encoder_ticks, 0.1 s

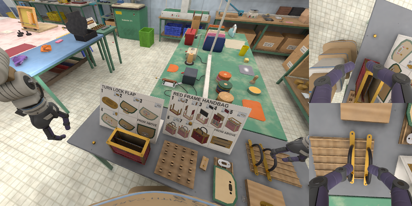R joints 85 80 -116 83 -59 3 23, 269 -587 153, 0 1 -100, 32 95 0, 26, tips 0 -22 146, 0 21 146. L joints 119 55 -123 119 -74 10 -30, 328 364 300, -1 0 -100, 100 0 -1, 20, tips 0 18 146, 0 -18 147. Torso joints 666. Base. Head 0 48. Camera 93 -1 734, 67 0 -74, 0 -100 0
3018,2958,723,2991,1379,2083,2306,26,0,-22,146,0,21,146,3398,2678,645,3404,1202,2157,1711,20,0,18,146,0,-18,147,666,0,0,2048,2047,2593

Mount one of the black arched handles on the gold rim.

2991,2891,715,2843,1401,2155,2251,25,0,-21,146,0,21,147,3398,2678,645,3404,1202,2157,1711,20,0,19,146,0,-19,147,666,0,0,2048,2048,2593
